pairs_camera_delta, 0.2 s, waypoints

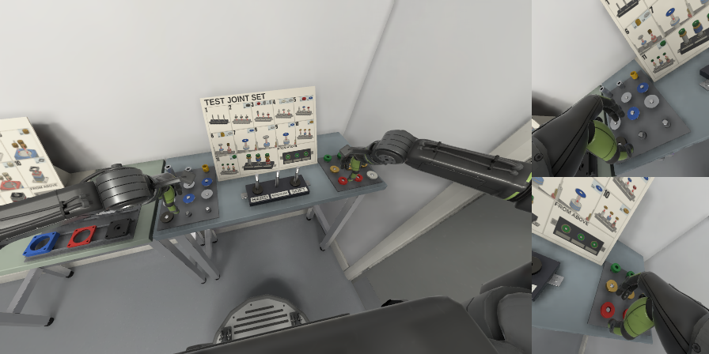R 292 -18 634, 1 67 74, 1 -74 67, 44, tips 15 17 124, 23 76 125, 6 76 125, -10 40 66, -22 39 60. L -268 72 530, 0 66 75, 31 71 -63, 50, tips 15 -14 124, 24 -80 125, 6 -80 126, -10 -40 66, -21 -39 59. Base. Head -10 48. Camera 1332, 0 -67 -75

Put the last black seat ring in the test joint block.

R: position x=+0 y=+0 z=+0 grip=-1 thumb thumb_x=+0 thumb_y=+0 thumb_z=-1 index index_x=+0 index_y=+0 index_z=+0 middle middle_x=+0 middle_y=+0 middle_z=+0 ring ring_x=+0 ring_y=+0 ring_z=+0 little little_x=+1 little_y=+0 little_z=+0 | L: position x=-50 y=+41 z=+24 rotation rx=+0.1 ry=+2.2 rz=+2.1 grip=+1 thumb thumb_x=+0 thumb_y=+1 thumb_z=+0 index index_x=+0 index_y=-1 index_z=+0 middle middle_x=+0 middle_y=-1 middle_z=+0 ring ring_x=+0 ring_y=+0 ring_z=-1 little little_x=+0 little_y=+0 little_z=+0 | base forward=+0 left=+0 turn_left=+0.0 | head pan=-0.2 tilt=-0.2
